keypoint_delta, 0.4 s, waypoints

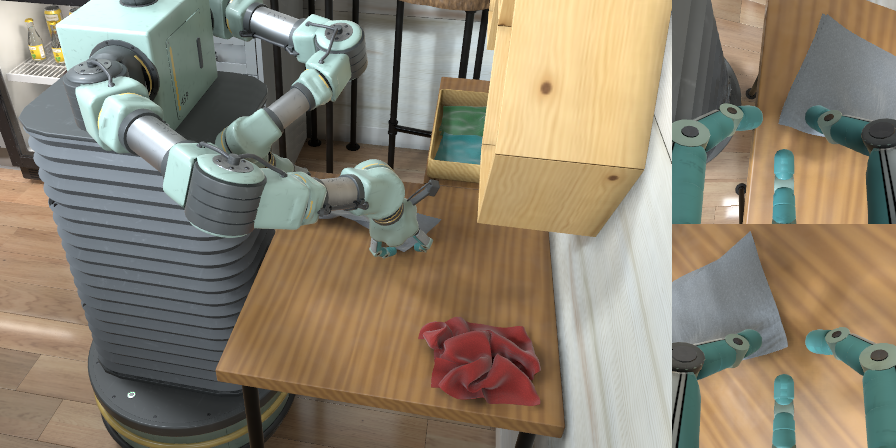R 130 799 970, 28 84 47, 5 48 -88, 41, tips 0 -29 147, 24 14 146, -25 14 147. L -95 800 1106, 29 84 47, 81 -47 36, 40, tips 0 28 147, 24 -14 147, -24 -14 147. Base. Camera 846, 0 62 79, 100 0 0

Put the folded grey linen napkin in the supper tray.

R491481496510508489497507478t500498500i501501500m498501500 L502482517513505481497506485t500503500i503499500m497499500 B500500500
